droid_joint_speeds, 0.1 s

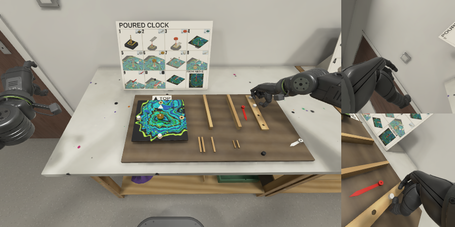R joints 100 68 -115 91 92 -37 1, 569 -367 47, 0 -1 -100, 94 35 0, 13, tips 14 22 90, 14 58 92, 6 36 62, -8 34 55, -18 33 50. L joints 112 95 -123 135 -15 -61 99, 506 405 216, 77 28 -57, -54 -19 -82, 45, tips 13 0 102, 13 -79 103, 5 -37 62, -8 -34 55, -18 -33 51. Torso joints 682. Base. Head 0 50. Camera 130 0 497, 64 0 -77, 0 -100 0

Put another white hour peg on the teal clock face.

[-0.02, -0.02, -0.04, -0.02, 0.00, 0.06, 0.00, 0.85, 0.000, 0.000, 0.000, 0.000, 0.000, 0.000, 0.000, 0.000, 0.000, 0.000, 0.000, 0.000, 0.000, 0.000, 0.000, 0.00, 0.00, 0.00, 0.00, 0.00, 0.00, 0.00, 0.44, 0.000, 0.000, 0.000, 0.000, 0.000, 0.000, 0.000, 0.000, 0.000, 0.000, 0.000, 0.000, 0.000, 0.000, 0.000, 0.000, 0.000, 0.000, 0.00, 0.00, 0.00]
